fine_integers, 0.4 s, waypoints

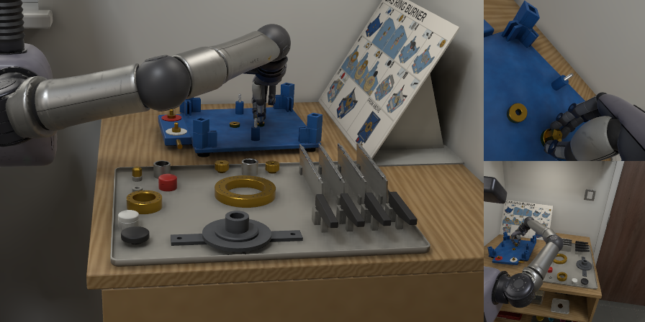R 539 55 41, 0 0 -100, 10 99 0, 11, tips 13 27 105, 21 50 106, 5 50 105, -8 34 56. Base. Camera 290 -1520 549, 12 93 -36, 99 -13 2
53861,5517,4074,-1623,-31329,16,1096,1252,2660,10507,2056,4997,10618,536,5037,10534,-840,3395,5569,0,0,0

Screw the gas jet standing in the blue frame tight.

53876,5458,4056,-9809,-29851,90,0,1455,4286,9930,1846,4105,10317,490,4473,10241,-840,3395,5269,1,-1,0
